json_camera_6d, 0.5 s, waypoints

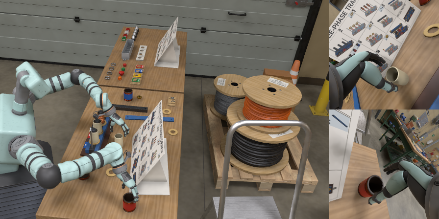R -153 368 1492, -6 81 58, 66 47 -59, 81, tips 13 -8 104, 18 86 105, 4 86 105. L -247 125 1832, -6 81 58, -94 -24 24, 69, tips 12 2 104, 18 -79 105, 3 -80 105. Base. Camera 2085, 6 -82 -58
{"right": {"position": [-0.153, 0.368, 1.492], "rotation": [0.752, -0.343, 0.563, 0.657, 0.469, -0.591], "gripper": 0.081, "thumb": [0.013, -0.008, 0.104], "index": [0.018, 0.086, 0.105], "middle": [0.004, 0.086, 0.105]}, "left": {"position": [-0.247, 0.125, 1.832], "rotation": [-0.329, 0.532, -0.780, -0.942, -0.236, 0.237], "gripper": 0.069, "thumb": [0.012, 0.002, 0.104], "index": [0.018, -0.079, 0.105], "middle": [0.003, -0.080, 0.105]}, "base": [0.000, 0.000, 0.000]}

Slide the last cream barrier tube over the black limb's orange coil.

{"right": {"position": [-0.153, 0.368, 1.492], "rotation": [0.614, -0.423, 0.666, 0.786, 0.397, -0.473], "gripper": 0.081, "thumb": [0.013, -0.008, 0.104], "index": [0.018, 0.086, 0.105], "middle": [0.004, 0.086, 0.105]}, "left": {"position": [-0.250, 0.154, 1.852], "rotation": [-0.338, 0.528, -0.779, -0.939, -0.245, 0.241], "gripper": 0.033, "thumb": [0.013, -0.017, 0.105], "index": [0.018, -0.062, 0.105], "middle": [0.003, -0.063, 0.105]}, "base": [0.000, 0.001, 0.000]}
